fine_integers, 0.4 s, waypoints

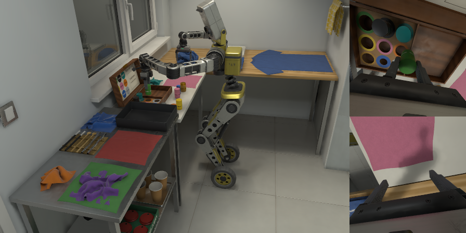R 386 -320 142, 0 0 -100, 100 0 0, 110. L 513 274 131, 0 0 -100, 0 -100 0, 41. Base. Camera -242 2148 959, 25 -84 -48, -96 -26 -5
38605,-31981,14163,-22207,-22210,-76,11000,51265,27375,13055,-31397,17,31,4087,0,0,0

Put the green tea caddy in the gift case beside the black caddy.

38609,-31984,14166,-22205,-22207,-75,11000,55421,37579,12827,-31367,3,-7,3204,-16,0,0
